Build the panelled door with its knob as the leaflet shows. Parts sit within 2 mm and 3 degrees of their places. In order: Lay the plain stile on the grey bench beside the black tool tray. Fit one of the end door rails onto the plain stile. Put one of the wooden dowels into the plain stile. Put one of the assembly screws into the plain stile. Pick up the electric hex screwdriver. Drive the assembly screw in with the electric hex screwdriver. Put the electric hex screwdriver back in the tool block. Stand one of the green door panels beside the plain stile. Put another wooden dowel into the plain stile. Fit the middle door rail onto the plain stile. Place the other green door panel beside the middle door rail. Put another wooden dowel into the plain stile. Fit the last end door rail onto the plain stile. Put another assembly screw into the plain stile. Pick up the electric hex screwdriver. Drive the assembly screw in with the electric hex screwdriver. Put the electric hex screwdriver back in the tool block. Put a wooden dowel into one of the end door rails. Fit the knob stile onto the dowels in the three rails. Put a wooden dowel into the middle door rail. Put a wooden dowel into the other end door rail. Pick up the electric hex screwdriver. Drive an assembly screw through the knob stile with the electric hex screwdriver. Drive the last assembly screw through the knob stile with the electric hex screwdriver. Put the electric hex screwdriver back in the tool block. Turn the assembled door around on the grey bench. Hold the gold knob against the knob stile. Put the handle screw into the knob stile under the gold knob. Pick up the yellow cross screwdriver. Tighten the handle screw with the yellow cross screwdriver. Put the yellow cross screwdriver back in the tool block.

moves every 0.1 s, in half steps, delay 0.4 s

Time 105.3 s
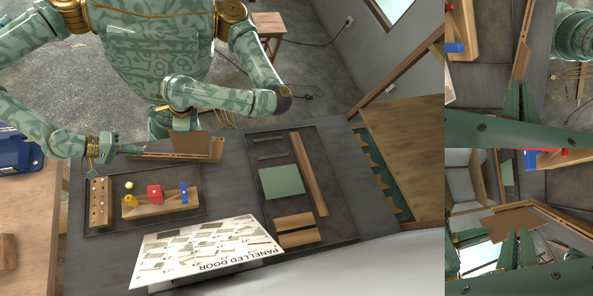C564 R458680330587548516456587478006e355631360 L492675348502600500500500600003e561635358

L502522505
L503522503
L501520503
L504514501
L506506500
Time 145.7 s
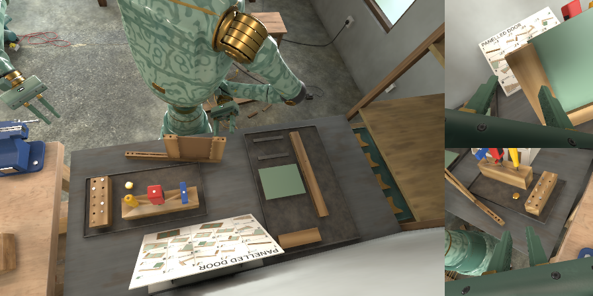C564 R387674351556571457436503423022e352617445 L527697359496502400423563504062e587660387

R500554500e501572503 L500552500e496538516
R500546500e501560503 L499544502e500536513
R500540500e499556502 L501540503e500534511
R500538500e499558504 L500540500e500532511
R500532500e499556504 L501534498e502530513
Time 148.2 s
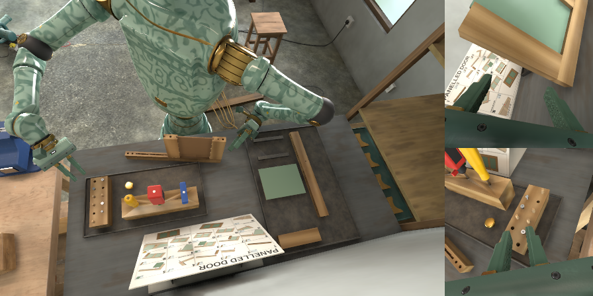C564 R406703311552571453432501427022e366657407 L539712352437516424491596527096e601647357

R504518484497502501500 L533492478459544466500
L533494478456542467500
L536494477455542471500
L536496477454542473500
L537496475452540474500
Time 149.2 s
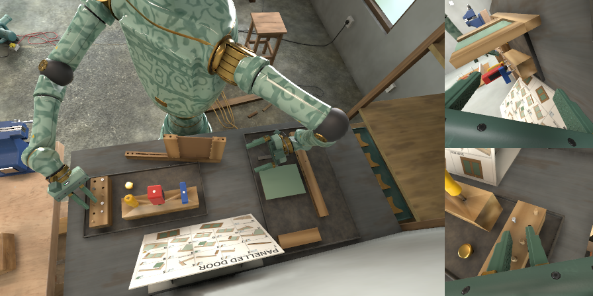C564 R413716293552571452432500427022e384661390 L557709340409531473541571443110e591624332

L543504479445534482500
L545506480445534482500
L547506481443534482500
L548506483443534482500
L550508486442532484500
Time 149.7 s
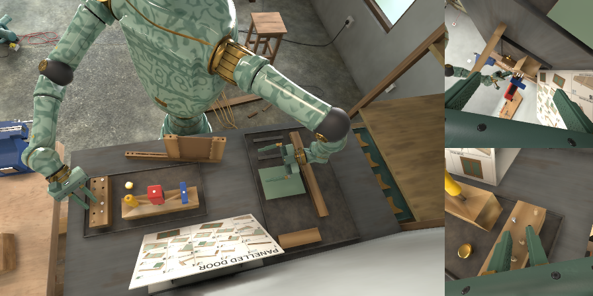C564 R413716293552571452432500427022e384661390 L568709334409538487524526407110e590622330

L549510488442532484500
L553512489443532482500
L554514492444534480500
L557514495444534480500
L558516498444534480500
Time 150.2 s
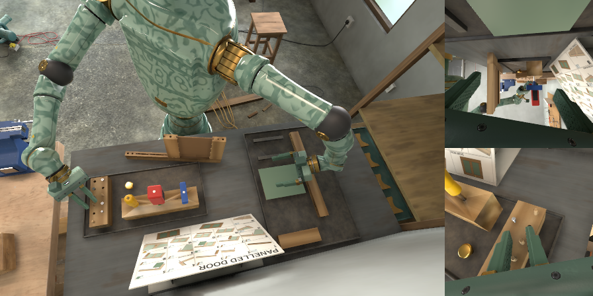C564 R413716293552571452432500427022e384661390 L581711329412548493493474404110e591622332

L561516501444534478500
L562518505447534477500
L561518507449532475500
L556518509455530477500
L543512509467522484500
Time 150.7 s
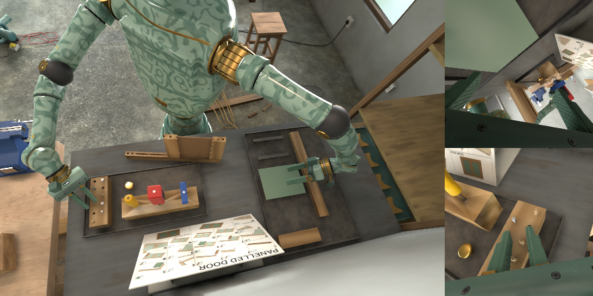C564 R413716293552571452432500427022e384661390 L596715327419558492459435436110e594626336

L526508505481514489500
L512504502491506495500
hold
hold
L499498502500500500500
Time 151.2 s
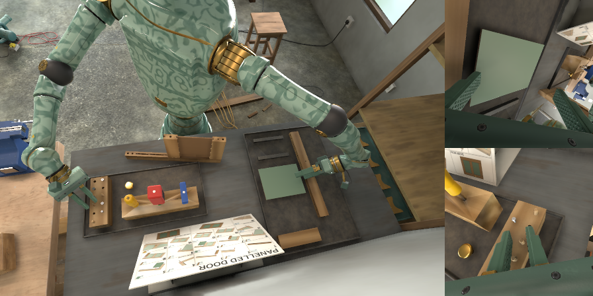C564 R413716293552571452432500427022e384661390 L610719329428568487434427481110e597632340

hold
L500500500
L500500500
R500502500 L499502502
R500512500 L494512504
R503522499 L489524507
R503524499 L487526508499498502500
R503522499500500500478 L483522507497498508500
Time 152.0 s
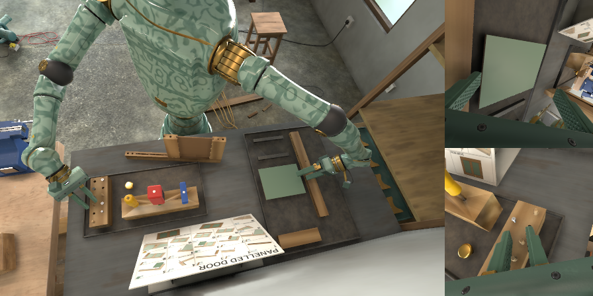C564 R413716293552571452432500427022e384661390 L612720329429569486432428486110e597633341

L471508503495500526500
R500504500 L461496497491500542500
L453494494489500549500
L450498493489500547500
L453494489493500531500
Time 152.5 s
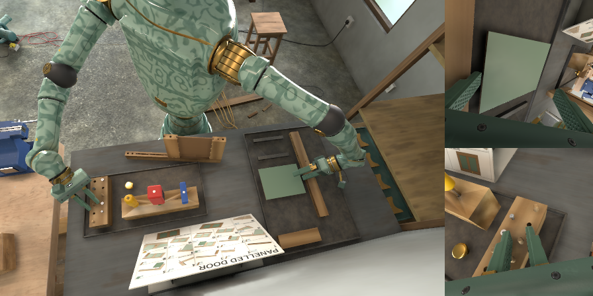C564 R414721292552570452432500427020e388663389 L609724330428568485433427486110e597636343

L448496490
L446498489
L450500491
L452500491
L454500492
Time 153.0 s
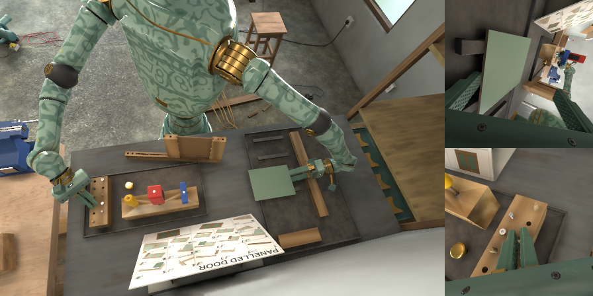C564 R414721292552571452432500427006e388663388 L599723328410539482461408492110e597651351

L460500494
L468500495
hold
L496500499
L504500499
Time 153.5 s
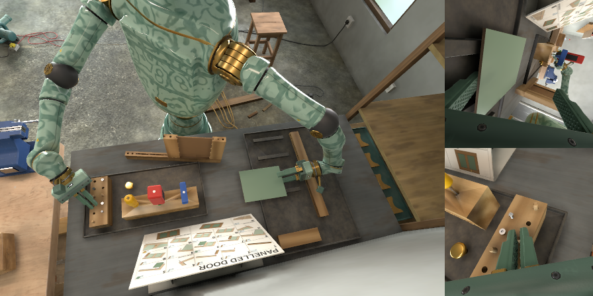C564 R414721292552571451432500427006e388663388 L586723326409538482463407493110e597641344

L506500500
L506500502
L502500501
L490500499
L478500496
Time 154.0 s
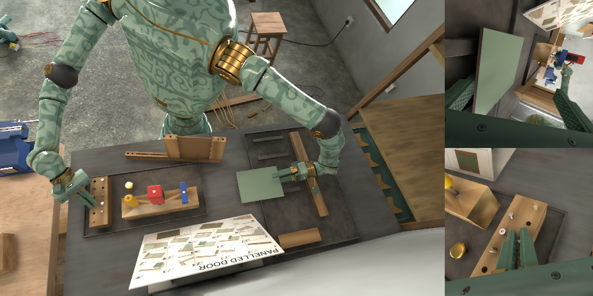C564 R414721292552570452432500427006e388663388 L582723325409538482463407493110e597639342

L470500496
L469500493500500500470
L479500494
hold
hold
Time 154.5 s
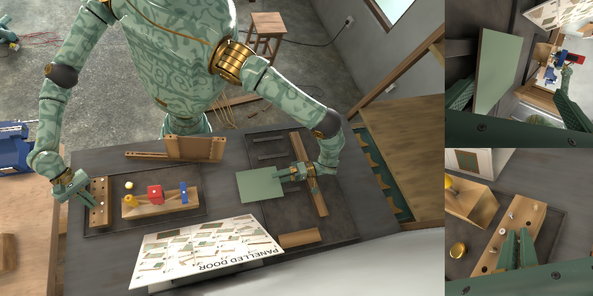C564 R414721292552571451432500427006e388663388 L581723325409538482463407493110e597638342

L499498502500500500470
hold
hold
hold
L500500500500500500470
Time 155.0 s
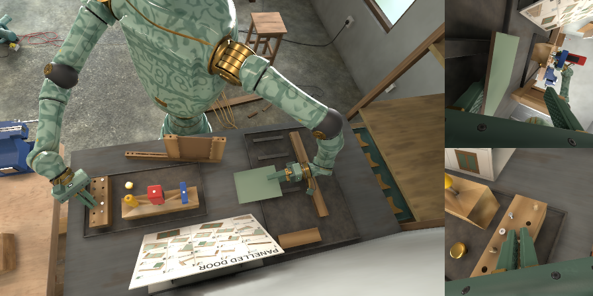C564 R413721292552571452432500427006e388663388 L577723324409538482463407493080e596636340

hold
hold
hold
L500498500500500500480
hold
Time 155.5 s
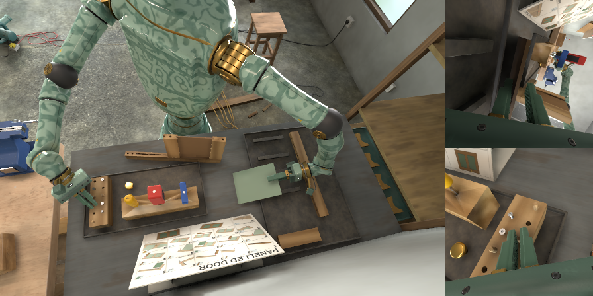C564 R414721292552571452432500427006e388663388 L576723324409538482463407493020e596636340

hold
hold
hold
hold
R500478500 L499478502
R502456501 L499456502499500502500
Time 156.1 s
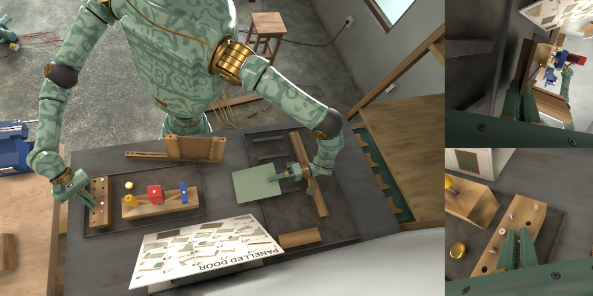C564 R414721292552571452432500427006e388663388 L576723324409538482463407493003e596636340

R499442502503500497500 L490442499499504504500
R501438509511500493500 L476438496497510508500
R503436522528502482500 L441444485491522514500
R504434537546502472500 L409454476486532521500
R505432557557500465500 L389458471482538527500
R505426576560498464500 L384456469480540531500
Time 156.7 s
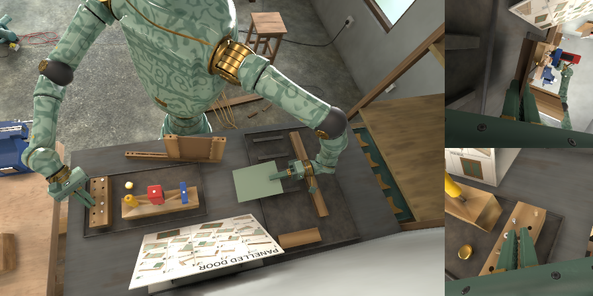C564 R414714292552571452432501427006e384660389 L576716324409537482463407493003e595629337

R503426592561498467500 L383450471482540534500
R501428603562498469500 L385444471482538534500
R501436604564498470500 L389440473482538534500
R500444600561500471500 L392436474482536534500
R502458577549500475500 L395432479482538532500
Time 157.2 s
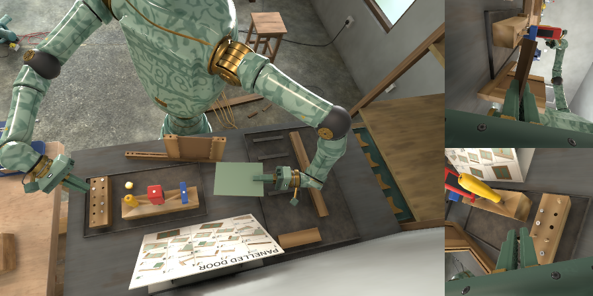C564 R415696304568570479436544437006e380649387 L553703317402518506483402513003e592624333

R501472551534500482500 L397430484484538526500
R501486526519498490500 L397430491484540520500
L397430497482540515500
L398434506480540508500
L397436514478540501500
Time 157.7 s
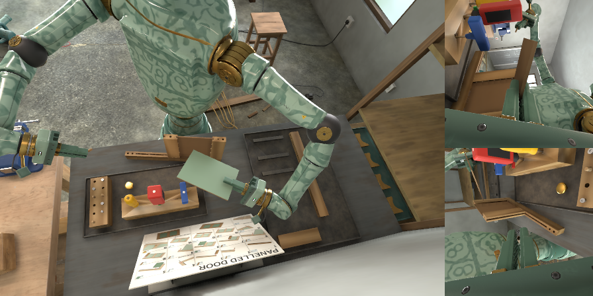C564 R415681328584553511452583472006e371644394 L524687311408493539519406529003e592637334

L396442524474540491500
L397446531470536483500
L399454540464532476500
L400462547459528472500
L402472554452522468500
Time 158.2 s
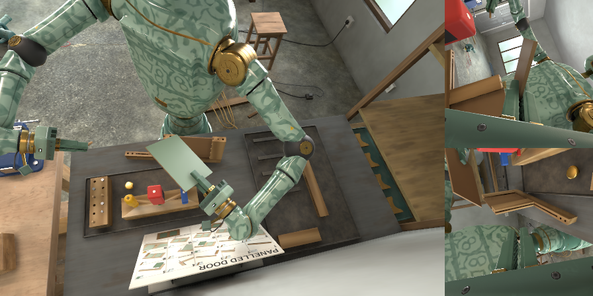C564 R415679331586548516456587478006e371644394 L497670311430494571540414533003e579654326

L407482558446516466500
L416494561443508465500
L425504562439504468500
L435518562438500471500
L445530565436498471500
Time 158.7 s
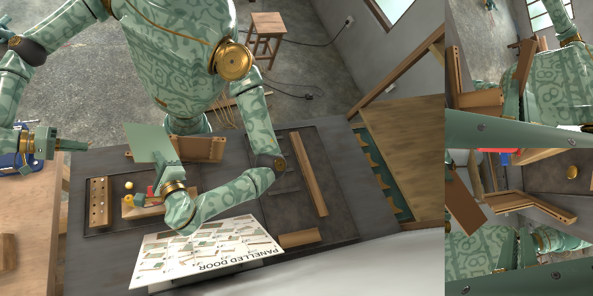C564 R415679331586548516456587478006e371644394 L470659321457535583533421551003e556654311

L459548568438496471500
L471558568438494471500
L487566561442492471500
L500566549451490472500
L506552532466490477500
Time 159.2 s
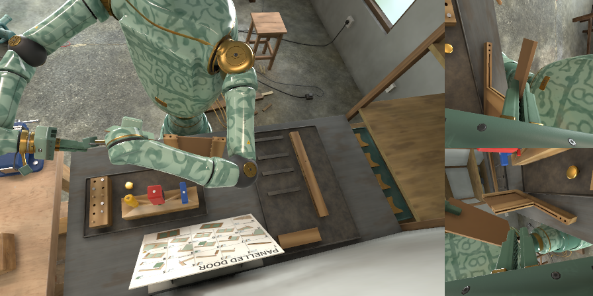C564 R415679331586548516456587478006e371644394 L451662337478584550515453587003e531642303

L506530519478494484500
L506512508490496492500
hold
L502500501
hold
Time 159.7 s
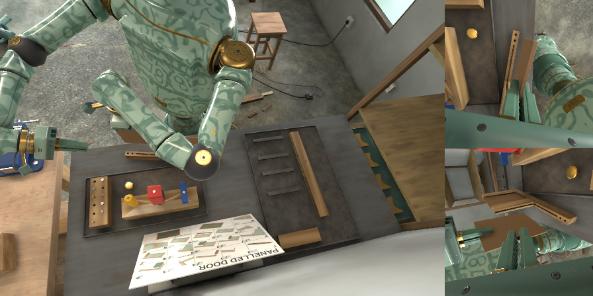C564 R415679331586548516456587478006e371644394 L448678351499600504502496600003e505633305

L502500501
L508506490
L514514479499502502500
L518514479e531516492
L521510488
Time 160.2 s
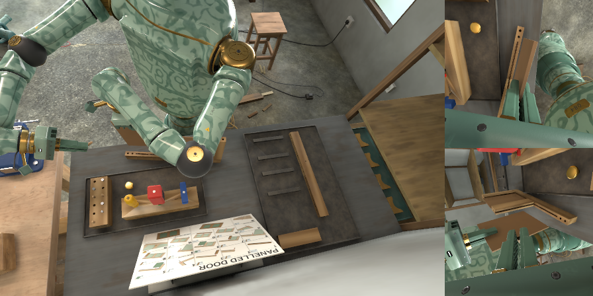C564 R415679331586548516456587478006e371644394 L448680352503600500500500600003e503633306

L516508497
L508508501
L504512501
L504516501
L503520503
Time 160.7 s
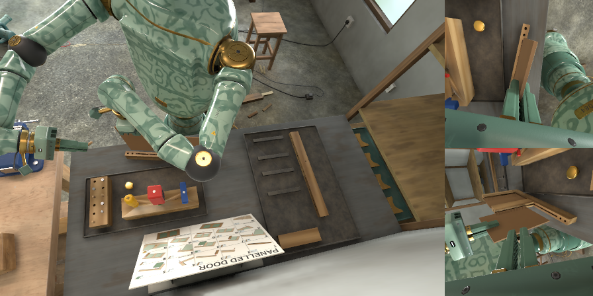C564 R415679331586548516456587478006e371644394 L452682348502600500501500600003e508635305

L503522503
L502522505
L503520503
L504514501
L507506498
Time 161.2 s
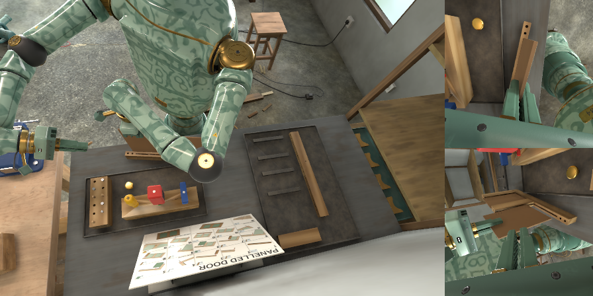C564 R415679331586548516456587478006e371644394 L453686348501600500501500600003e510638305

L509502499501500503500
L511502500501500504500
L513502500500500506500
L513502500500500506500
L510504501500500506500
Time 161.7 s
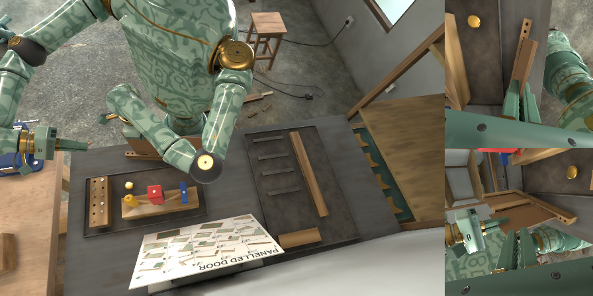C564 R415679331586548516456587478006e371644394 L454691349502600500501500600003e510640305

L508506501501500504500
L504504499499500502500
L502502501
hold
hold
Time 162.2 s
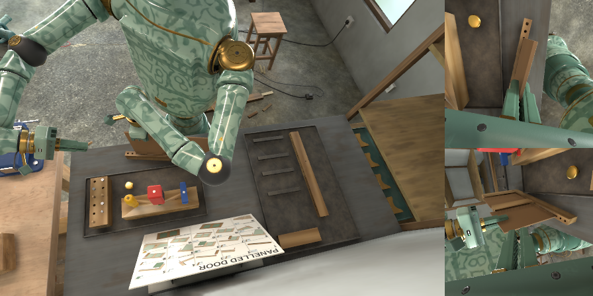C564 R415679331586548516456587478006e371644394 L456692349495600500501500600003e516642304

hold
L502502501
L502506501499500502500
L502506501500500500500
L502504501501500498500
L502502501499500496500
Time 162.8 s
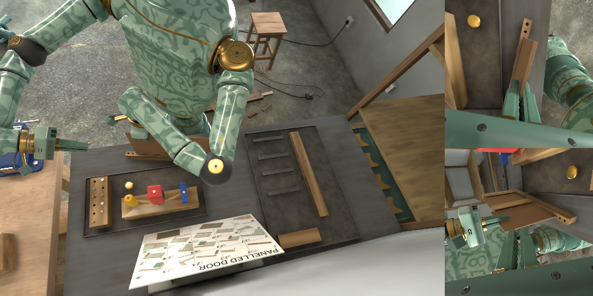C564 R415679331586548516456587478006e371644394 L456693349495600500501500600003e517643304

L502502501
L502504501
L504506499
L504506499
L504506501500500500500
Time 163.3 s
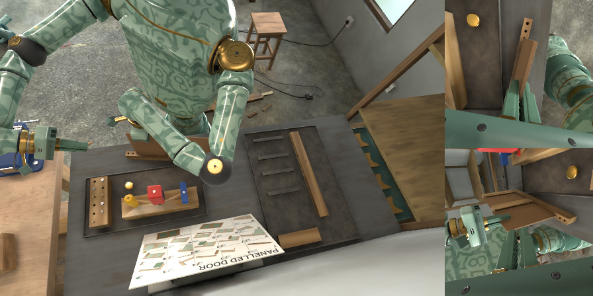C564 R415679331586548516456587478006e371644394 L456694349496600500501500600003e516643304

L504508501
L502510501
L502498501
hold
hold
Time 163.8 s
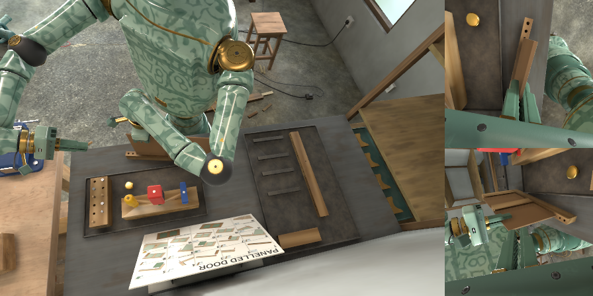C564 R415679331586548516456587478006e371644394 L457695349495600499501501600003e517644304

L502500501
hold
hold
hold
L502500501500500500517
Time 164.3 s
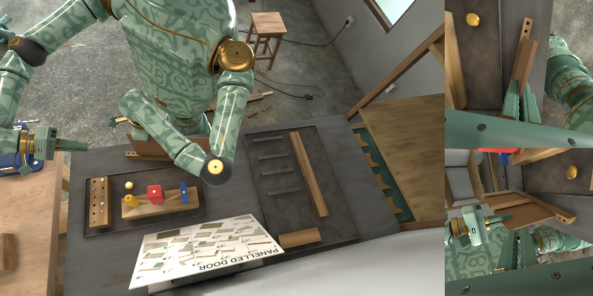C564 R415679331586548516456587478006e371644394 L457695349495600500501500600003e517644304

hold
hold
hold
hold
hold
R508514518489494502500 L502478501
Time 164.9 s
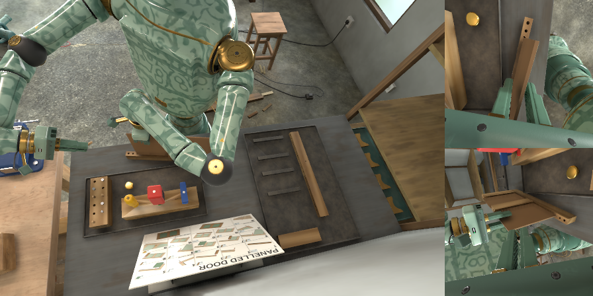C564 R415679331586548516456587478006e371644394 L457695349495600500501500600020e517644304

R516534538475488506500 L502456501
R521556561458484510500 L502440501
R526572575448482515500 L508436494502498501500
R531580579442482520500 L529444472509496503500
R533582574441482521500 L554458451517494506500
R537582564439482523500 L577472434521492507500
R538580554439482523500 L588484425523490508540
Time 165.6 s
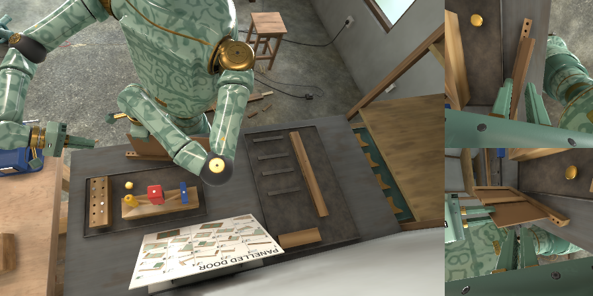C564 R418686338583554514455580460006e366649402 L457688348495600500501500600020e517639303

R542574536439482521500 L596494428520490509540
R545566516443482518500 L601502432517490511540
R542548496454486511500 L606510436513490511525
R533530484466490505500 L607516439511490510500
R519514488482494502500 L609522446509490510500
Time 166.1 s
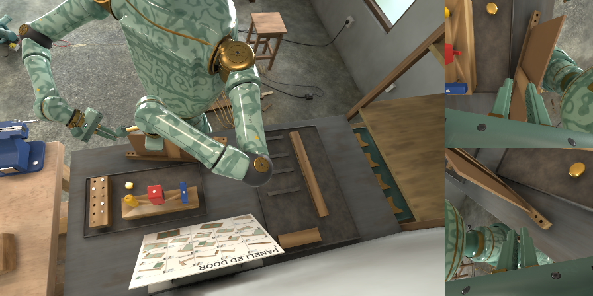C564 R427708356570571492453537420006e359659426 L472677335489598514495486599035e545636304

L609528450507490509500
L611532453504492508500
L612536455502492507500
R500500500500500500500 L613540458500492506500
L612542461498494506500
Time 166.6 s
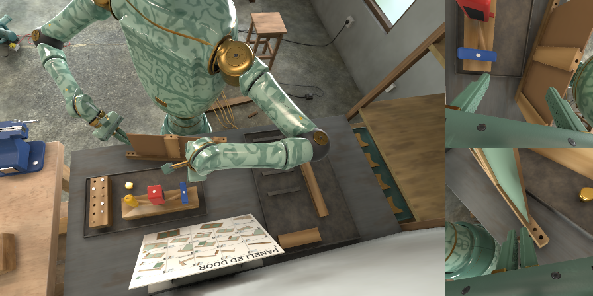C564 R436719356566571473462501408006e362667431 L500681318478594525489472595085e582631322

L611544463497494503500
L611546463496494501500
L613548464494496498500
L615550465493498495500e507498515
L614550467491498495500
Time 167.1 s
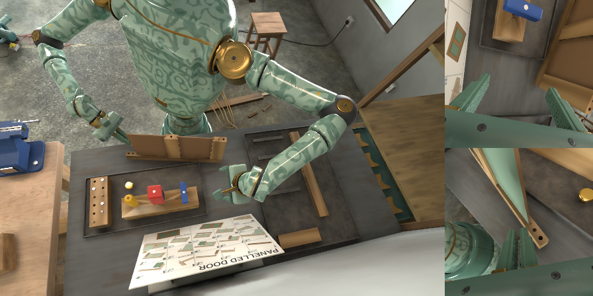C564 R436720356566571473462500408006e362667431 L529691306469592525484469594085e597620341

L614550467490498492500
L615550465491500488500
L615552463490500486500
L615552463489502483500
L618550462488502481500
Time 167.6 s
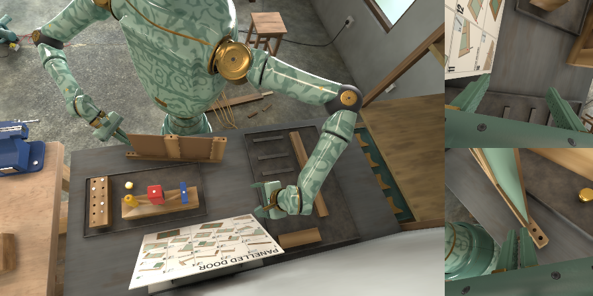C564 R436720356566571473462500408006e362667431 L559704297470593519481474595085e600617346

L619548460487504476500
L615548458486504474500
L605542461489504473500
L589534464490504475500
L563524474492504480500
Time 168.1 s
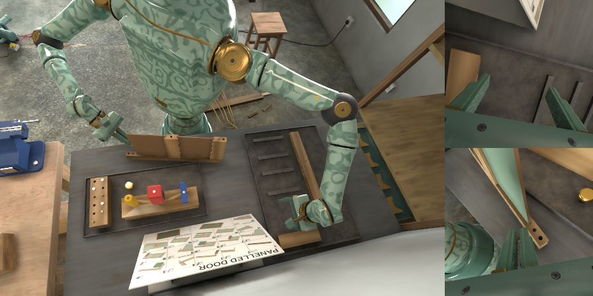C564 R436720356565571473462500408006e362667431 L591717287481598511479485597085e597622341

L536514483496504488500
L513506492
L503502497499500497500
hold
hold
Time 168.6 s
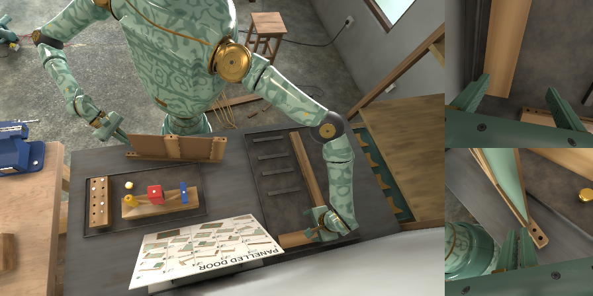C564 R436720356565571473462500408006e362667431 L616727278502600502481498598085e592631333

hold
hold
L497500501
hold
L498500499
hold
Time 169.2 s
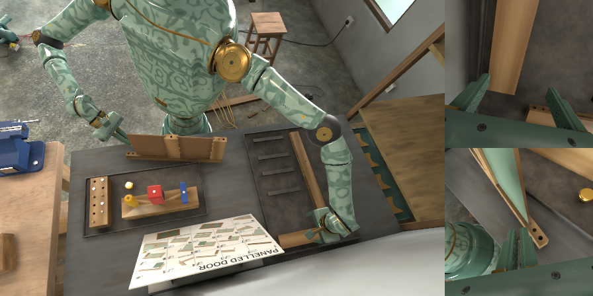C564 R436720356566571473462500408006e362667431 L618728277505600501481500598085e591633332

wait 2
R495502485 L500508494
R492506469 L502518488
R490508462 L503524486
R491510465 L501524490498500499500
R493510478 L502520494
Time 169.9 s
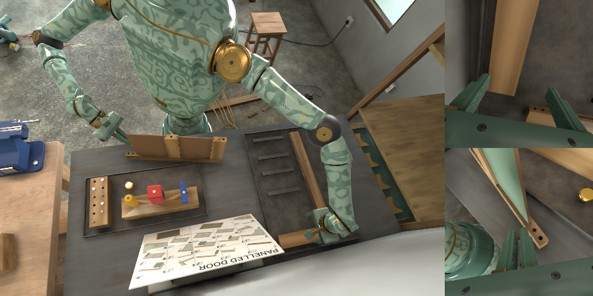C564 R436720356566571473462500408006e362667431 L618728277505600501481500598085e591633332

R496512492 L503516499500500500460
R500516500 L500508500500500500460
R501518503 L499504502500500500460
R501512503 L501500503500500500490
L501500503500500500490
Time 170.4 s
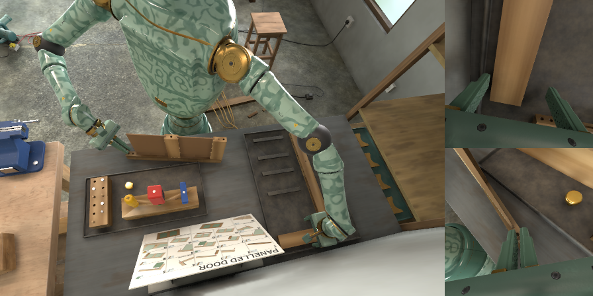C564 R434722348566571473462500408006e365668425 L619734274505600501481500598084e587640328

L500500500500500500490
hold
hold
hold
R501510503
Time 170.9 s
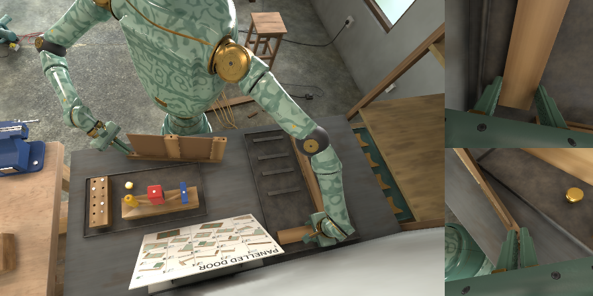C564 R434724348566570473462500408006e365669425 L618735274505600501481500598049e586641328

R501514503
R501518503
R501520503
R501522503
R501526503501500503500
R501528503
R501528503
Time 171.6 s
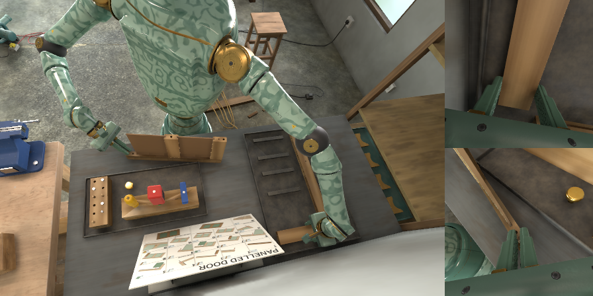C564 R434725348566570473462500408006e366669425 L618735274505600501481500598049e586641328

hold
hold
R501524503
hold
R499518502 L500494500
